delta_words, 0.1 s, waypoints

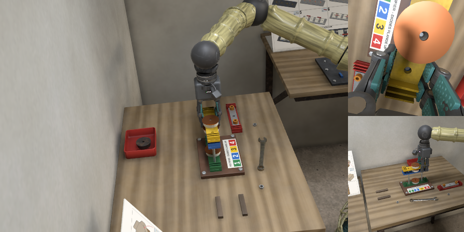R 29 823 1177, -1 100 -3, -100 -1 -4, 38. Camera 951, -6 56 83, 99 11 0

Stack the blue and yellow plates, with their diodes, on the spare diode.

R down 5 tipnear 1 close 10
